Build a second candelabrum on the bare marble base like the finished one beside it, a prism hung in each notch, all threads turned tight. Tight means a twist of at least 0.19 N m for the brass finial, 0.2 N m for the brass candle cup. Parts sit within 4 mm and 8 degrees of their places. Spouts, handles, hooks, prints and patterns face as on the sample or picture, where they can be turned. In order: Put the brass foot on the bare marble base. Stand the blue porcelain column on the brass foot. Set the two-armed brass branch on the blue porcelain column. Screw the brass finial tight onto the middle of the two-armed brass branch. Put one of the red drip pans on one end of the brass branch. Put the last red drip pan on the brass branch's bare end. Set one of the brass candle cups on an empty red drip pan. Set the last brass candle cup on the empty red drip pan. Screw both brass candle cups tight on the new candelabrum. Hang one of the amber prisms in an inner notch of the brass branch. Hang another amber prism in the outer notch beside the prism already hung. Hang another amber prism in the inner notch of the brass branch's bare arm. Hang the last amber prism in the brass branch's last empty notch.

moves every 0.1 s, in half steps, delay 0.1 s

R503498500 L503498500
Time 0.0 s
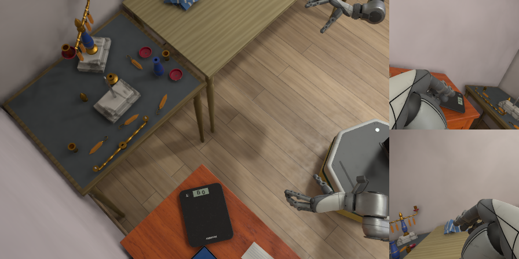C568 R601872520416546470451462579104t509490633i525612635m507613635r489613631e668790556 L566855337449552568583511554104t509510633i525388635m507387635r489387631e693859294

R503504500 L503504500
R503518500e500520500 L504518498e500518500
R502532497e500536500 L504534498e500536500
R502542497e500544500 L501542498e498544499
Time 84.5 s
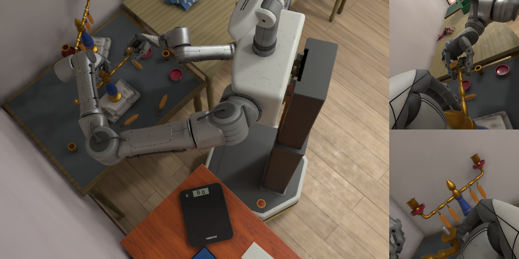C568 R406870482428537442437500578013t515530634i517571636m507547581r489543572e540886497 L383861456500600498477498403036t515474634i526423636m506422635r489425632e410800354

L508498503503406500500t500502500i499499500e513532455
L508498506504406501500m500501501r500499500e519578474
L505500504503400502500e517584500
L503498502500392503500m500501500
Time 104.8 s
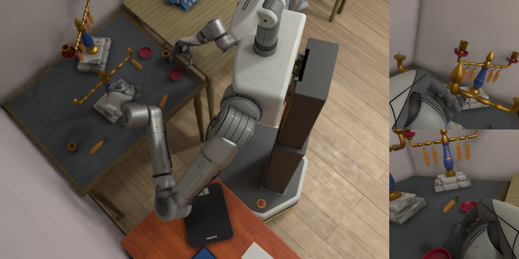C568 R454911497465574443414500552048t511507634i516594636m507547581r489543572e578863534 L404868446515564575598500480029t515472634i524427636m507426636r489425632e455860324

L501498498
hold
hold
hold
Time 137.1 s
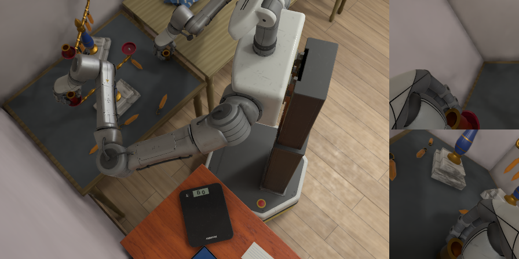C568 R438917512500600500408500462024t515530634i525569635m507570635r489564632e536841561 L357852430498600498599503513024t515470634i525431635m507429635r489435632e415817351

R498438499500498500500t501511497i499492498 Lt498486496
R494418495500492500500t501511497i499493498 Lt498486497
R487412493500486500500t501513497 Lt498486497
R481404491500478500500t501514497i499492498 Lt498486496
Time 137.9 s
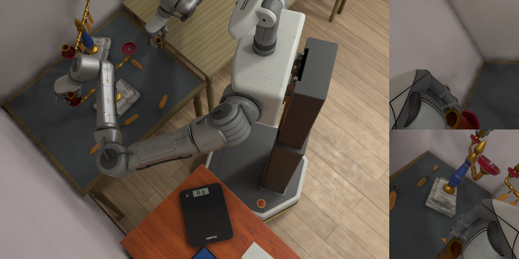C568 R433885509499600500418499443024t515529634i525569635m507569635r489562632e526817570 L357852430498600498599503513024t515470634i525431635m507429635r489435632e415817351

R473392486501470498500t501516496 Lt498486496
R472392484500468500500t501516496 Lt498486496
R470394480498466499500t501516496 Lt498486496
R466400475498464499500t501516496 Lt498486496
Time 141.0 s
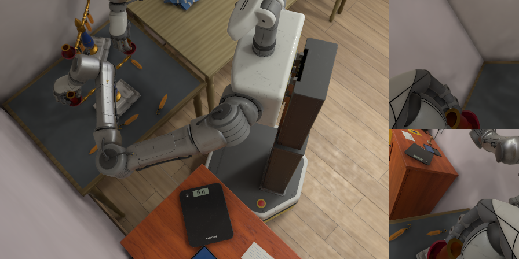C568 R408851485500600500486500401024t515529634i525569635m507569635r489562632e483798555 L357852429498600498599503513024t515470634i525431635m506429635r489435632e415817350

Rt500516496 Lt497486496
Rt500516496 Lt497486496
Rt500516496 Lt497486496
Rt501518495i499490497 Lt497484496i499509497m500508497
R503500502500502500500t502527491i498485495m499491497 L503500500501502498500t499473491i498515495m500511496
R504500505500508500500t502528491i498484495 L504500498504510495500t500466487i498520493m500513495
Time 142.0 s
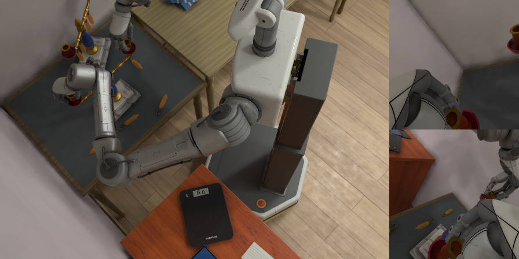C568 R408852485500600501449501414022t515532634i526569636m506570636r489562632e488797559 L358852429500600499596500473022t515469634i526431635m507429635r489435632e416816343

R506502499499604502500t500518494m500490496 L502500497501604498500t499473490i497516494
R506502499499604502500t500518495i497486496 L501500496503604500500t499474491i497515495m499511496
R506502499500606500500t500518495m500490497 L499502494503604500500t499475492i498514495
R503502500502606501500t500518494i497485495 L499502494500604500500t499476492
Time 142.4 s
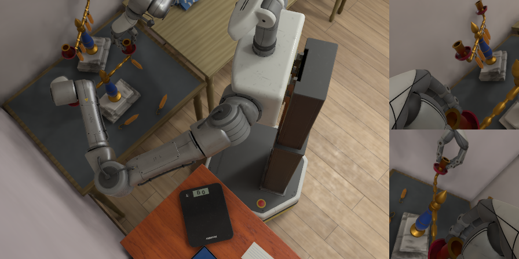C568 R408852485500600499404500473022t515532634i526570636m506570636r489562632e493809559 L358852429500600499551499414023t515469634i525431635m507430635r489435632e417807333

R503502500503608500500t500517495e435530443 L498502496500606500500t499476492
R503502500501610498500t500516495i497485495 L497500498501610498500t499475492i498515495
R503502500501596498500t500510498i498491498m500494498e431506435 L498500499501596498500t499485496i498509498m500507498
R503502500503556500500t500502500i500499500m500499500e455486463 L500500500501558498500t500498500i500502500m500501500
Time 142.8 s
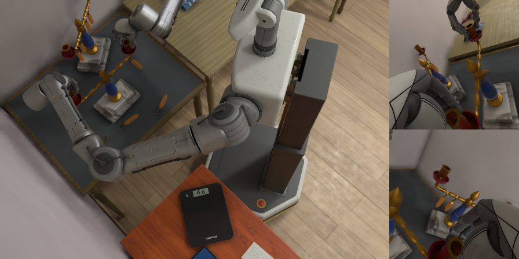C568 R408852485500600499417500556023t515530634i526569636m506570636r489562632e478817545 L358852429500600500468500405023t515469634i525431635m507429635r489435632e412803349

R504502501503522500500t500501500i500501500m500501500r500501500e478478486 L501500498500522500500t500501500i500500499m500499500r500499500
R504502501501502498500t500501499i500502500m500502500e493478503 L501500498499502502500i500500499
R504500501501478498500t500500499i500501500r500502500e510476520 L501500498497478500500t500500499i500499500r500498500
R504500501501436498500i500501500m500502500r500502500 L501500498497436500500t500501500m500499500r500498500
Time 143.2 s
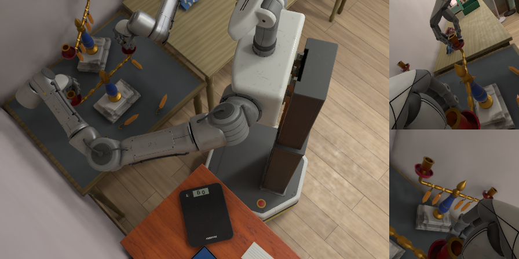C568 R408852485500600500419500558027t515529634i526572636m506572636r489564632e476812545 L357852429500600500465500406027t515471634i526429635m507427635r489434632e412803350

R504498501500404500500t499497500i500504500m500504500r500504500e566484563 L502500497499404502500t499504500i500497500m500497500r500496500
R506496502499394502500t499493500i499507499m500507499r500509500 L507496497502392501500t499506500i499495500m500494500r500492500
R505496504499392502500i499505499m500504499r500511500 L507496500503394502500t499504500i499495500r500490500e522528449
R502498504497392500500t500498501r500510500 L505498504503394502500m500498500e518550479
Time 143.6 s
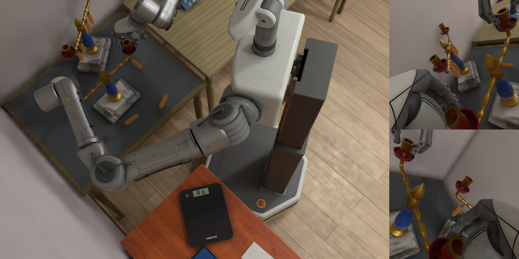C568 R409852485501600501400501498037t514524634i526577636m506577635r489571632e486808555 L358852428500600498529498404036t514476634i525424635m507423635r489427632e415803336

R500498503497392500500 L502500504503392502500i500499500m500501500
R498496503497396500500m501500500 L502498504502396501500i500501500
R498496503497402500500t501503500i500499500m501499500r500498500 L502496504500400503500t500498500i500502500r500503500
R499494502497402500500t501506499i500496500m500496500r500494500 L502496504500400503500t501494500i500505500m500504500r500506500
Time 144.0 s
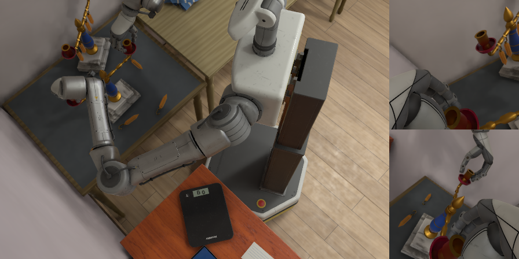C568 R408853486501600501437502422037t514524635i525578635m507578635r489578632e491794561 L358852429501600500591499459037t514476634i525423636m507423635r489423632e417814337

R500494500497400500500t501506499i500492500m500492500 L502498501499400502500t501491500i500505500m500507500r500506500
R502494497497426500500t501505500m500495500r500494500 L502498501499426502500t501496500i500506500m500505500r500506500
R504494495497462500500i499501500m500501500r500495500 L503496502499462502500t500501500i500506500m500505500r500505500
Rt500502501 L504496501497490500500t500497499i500502499m499500500
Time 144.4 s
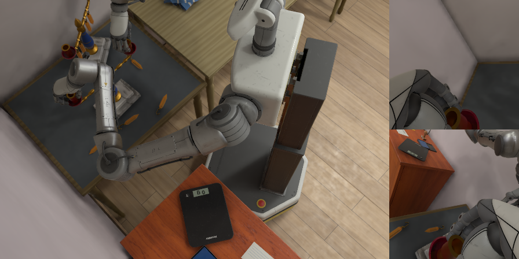C568 R408852485500600500483500401027t515530634i526574636m506573636r489571632e485794556 L357852429500600501600500509027t515472634i525429636m507428635r489430632e416818348

R506496499500504500500t500501499i499496499m500499499r500497500 L504496498497504500500t502478494i499509497m499505498
R503498500501534498500t502519494i499485497m500492498 L504496498499534502500t504463486i497519493m500511496
R502500501501570498500t504534485i498477493m500487496 L502496497500570500500t505458480i497524490m500514494
R503500500502592501500t505541480i497473490m499485495 L502496497500590500500t505460480m500514494e511472431
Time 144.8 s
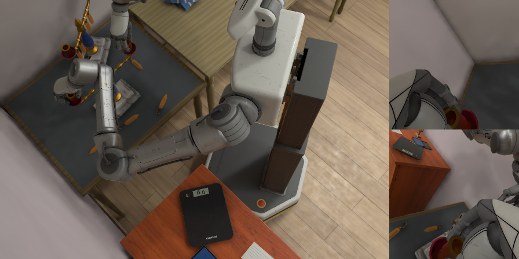C568 R408852485501600500468501405024t516533633i525573636m507573635r489567632e485794557 L358852430500600500600500494023t516468634i525430635m506428635r489432632e416818347

R504500498500596500500t505539481e531528518 L501496496502596501500t504461482i497524491m499516494r500502500
R502498497499596502500t504539481i497473490m500485495e521568505 L500496497503598500500t504463483i496523491m499515494
R502498497499602502500t504538481 L500496497501600498500t503466485i497522492
R500498497500606503500t504535484i497475491m500487495 L498498496500604500500t502471489i498518494m501513496
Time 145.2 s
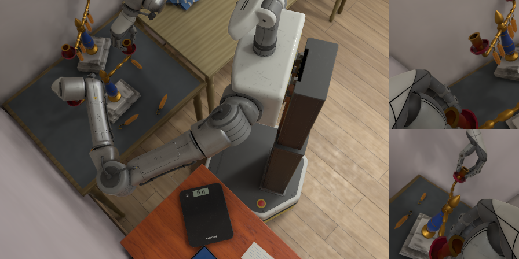C568 R409852485501600500414501449022t516535633i526572635m506572635r489567632e493798561 L358852429500600499572499430022t516467634i524430635m505428635r489434632e418811334

R500498497500606503500t503532486i497478492 L498498496500604500500t502473490m501512496
R500498497502606501500t502529488i497480493m500489496e441536452 L498496496501604498500t501475491i497516495m500511496
R498498499500608500500t502527489i497481494e424516438 L498496499501608498500t501477492i498515495
R498498499503606500500t501521492i497485495m500492497e421502432 L498496499503606500500t500482494i498512496m500509497
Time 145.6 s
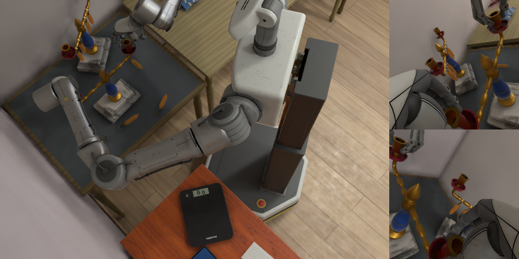C568 R409852485500600499403500524022t516534633i526572635m506572635r489567632e486809554 L358852429500600499502499400023t516467634i525429635m506428636r489434632e415804337

R500498500503574500500t500509498i499494499m500497499e442488450 L500496500503574500500t500493498i499505499m501503499
R500498500503534500500t500501500i501500500m499500500 L502496501500536500500t500501500i499500500m501500500
Rt500501500i501501500m500501500r500501500e487488491 Li500499500m500499500r500499500
Rt500501499i500502500m500502500r500502500 L503496502498502499500r500498500
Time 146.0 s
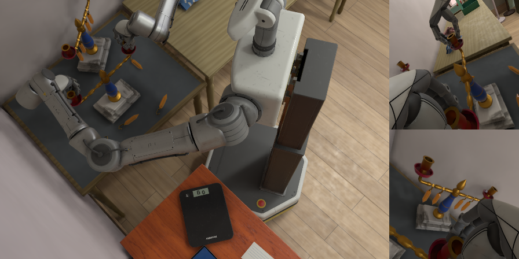C568 R408852485500600499423500564025t515531634i527572636m506572635r489567632e475809545 L357852429499600501458500409026t515469634i525428636m507426636r489434632e411803351

Rr500502500 Lt500500499i500499500m500499500r500498500
R502498501500502500500t500500499i500503500m500503500r500503500 Lt500502500i500498500m500497500r500497500
Rt499494500i500506500m500506500r500507500 Lt499507500i500494500m500494500r500492500
Rt499493500i499504500m500504500r500509500 Lt499507501i500494500m500496500r500490500
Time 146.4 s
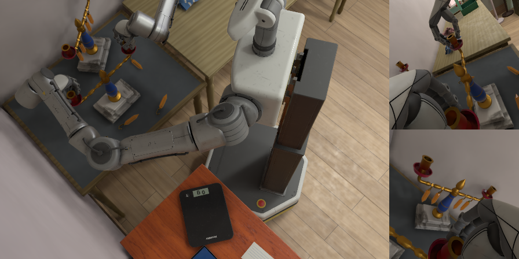C568 R408852485500600500424500564030t515529633i526575635m506575635r489570632e474808545 L357852429500600500458500409030t515471634i525426636m507424636r489431632e411803352

Ri499501500 Lt499504500i500497500m500499499
Rt500498501i499499500m500499500 Lt500501500i500501500m500502499
L504498498
L506496499
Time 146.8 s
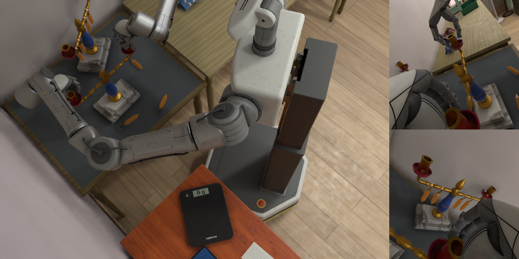C568 R408852485500600500424500565038t514523634i525578635m506578635r489578632e474808545 L357852429500600500458500409038t514476634i525422636m507422635r489422632e411803352

L506496499
hold
hold
R504498501500452500500 L503498500500454500500
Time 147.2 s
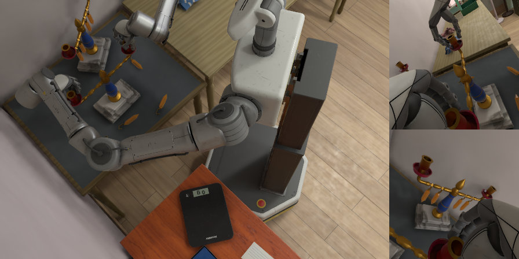C568 R408852485500600500424500564038t514524634i525578636m506578635r489578632e474808545 L358852429500600500458500409037t514476634i525423636m507423635r489422632e411803352

R504500501500406500500 L503500500499408502500
R507496500500392500500e571468566 L508496499499394502500
R506494502499396502500 L509496501502396501500e523522440
R505496504497396500500 L505498504503396502500e522548466
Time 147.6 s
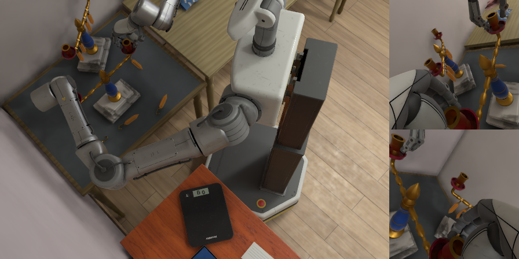C568 R408852484501600501400501507038t514524634i525578636m506578635r489578632e484803554 L358852428500600498519498402037t514476634i525423636m507423635r489422632e415803337

R502500504497394500500 L502500504503394502500
R499498504497398500500e512428514 L502498504503400502500
R499498504497406500500 L503500502500406503500
R499494504497414500500t501503500i500498500m501498500r500497500 L503498502499412502500t500498500i500503500m500502500r500503500
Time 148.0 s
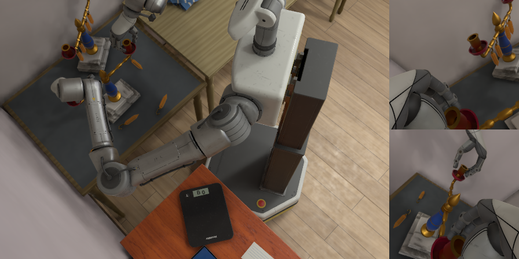C568 R409853485501600502423502436038t514524634i525578636m506578635r489578632e491792561 L358852429501600500581499441037t514476634i525423636m507423635r489422632e418812333

R499494502497414500500t501506500i500495500m501495500r500494500e466494478 L503498502499412502500t501495500i500505500m500505500r500506500e495518538
R501494498497412500500i500495500m500492500r500494500e457534471 L502498504499410502500t501492500i500505500m500508500r500506500e488528578
R502496497497430500500t501505500i500499500m500495500r500494500 L502496504499430502500t501496500i500501500m500504500r500506499
R504498498498460499500t501504500m500501500r500495500 L503498502497462500500t500497500m500499500r500505500
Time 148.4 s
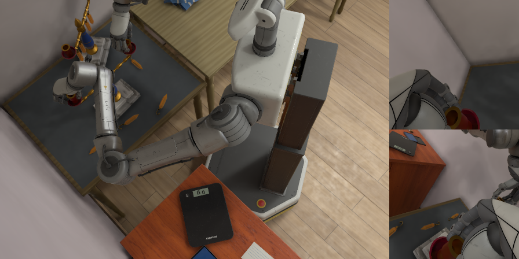C568 R408852485499600500480500402027t515530634i525574636m506572636r489571632e484791556 L358852429500600501600500506027t515470634i525427636m507428635r489429632e416819348

Rt500500499i500498500m500499500r500496500 Lt500499500i499502500m500501500r500505500
R507496497500504500500t501517495i499488497m500493498r500497500 L506496499499502502500t502482495i498512497m500506498
R504496498500532500500t504533486i498479493m500487495 L504496498499530502500t504466487i498521493m500512496
R503498500501564498500t505542480i497475491m500484494 L504496498500564500500t503468487i498521493
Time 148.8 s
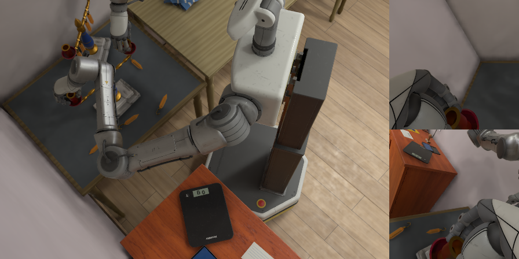C568 R408852485500600500476500403023t516533633i526571635m506572636r489567632e485790557 L358852429500600500600500503023t516468634i525429635m507428635r489434632e416819348

R504498501502584501500t505540480i496477491 L504496498500584500500t503470488m500511496r500501500e510476435
R504498498500588503500t505539481i496476491m499484494r500499500 L502496497500588500500t503467486i497522492m499513495
R505498496499586502500t504537483i496477491e519508511 L504496498501586498500t504465485i497523492m499514495e503484472
R504498498499592502500t503534485i497479492m500485494 L503496500503592500500t503466485e502466467
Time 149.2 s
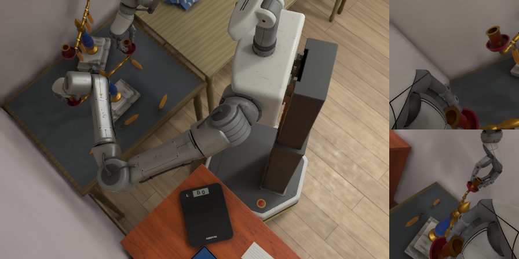C568 R408852485500600501429501429021t516534633i526571635m506572636r489566632e491788561 L358852429500600499587499450022t516467633i526429635m506428635r489434632e417815338

R502498497499600502500t503530487i497480493m501486494 L501498498503600500500t503468486i497521492m500513495
R502498497499604502500t502527489i498483494m501488495 L501498496501602498500t502471489i497518494m500511496
R501498498499606502500t502525491i498484495 L500498497501604498500t502474490i497517494
R500496497502608501500t501524491e431532445 L501496498500606500500t501476491i497516494m501510496
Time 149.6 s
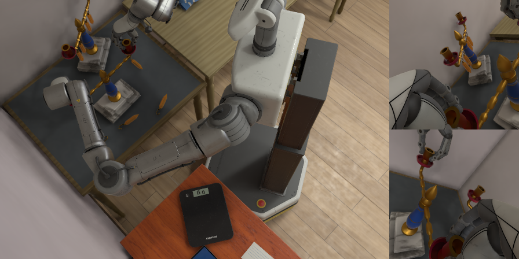C568 R408853485501600499400501495022t516534633i526572635m507573635r489566632e489797559 L358852429500600499531499405022t516467633i526430635m506429635r489435632e417807333

R500498497503610500500t501524491m500488496 L500496500500608500500t501477492i497515495m501509497
R501496498502592501500t501514496i498491498m500493498 L502496501501592498500t500487496i498509497m500506498
R503496500502552501500t500502500i500499500m500499500 L504496501501554498500t500499500i500501500m499501500
R503496500503518500500t500501500i500501500m500501500r500501500 Lt500501500i501500500m499500500r500499500
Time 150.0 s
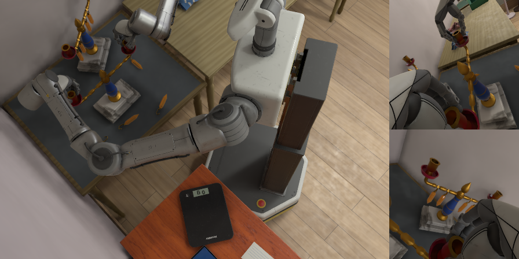C568 R408852484500600499420500560023t516532634i526571635m507572636r489566632e476804547 L357852429499600501462501407023t516468634i526429635m506428635r489435632e412804348

R503496500501500498500t500501500i500501500m500501500 L504496501498500499500i500499500
R503498500500474500500t500501499i500501500m500501500r500502500e514486518 L504496501498474499500t500500499m500499500r500498500
R503498502500434500500t500500499i500501499m500501499r500502500 L504498501497432500500r500498500
R506498502500404500500t500497499i500505500m500505500r500505500 L506498499497402500500t500503500i500496500m500496500r500495500
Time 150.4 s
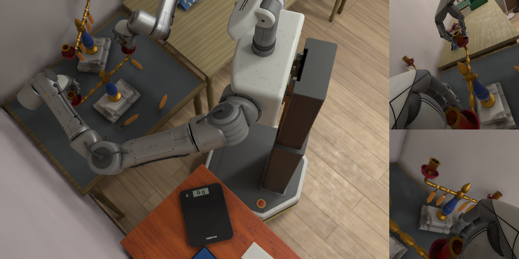C568 R408853484501600500410501544027t515530634i526573635m507574636r489568632e478802550 L357852429500600499482499402027t515470633i526427636m505427636r489433632e413804344

R506496502499392502500t499493500i500506500m500506500r500509500e573468563 L507498497500394500500t499507501i499494500m500494500r500491500
R505498504499390502500t499493500i499504500m500503500r500509500 L506500502502394501500i499494500m501495500r500491500e524534453
R502498504497390500500t499496500i499500500m500499499 L506500505503392502500i499498500m501498500
R500500503497394500500 L504500505503394502500t500501500i499501500m501501500e510554507
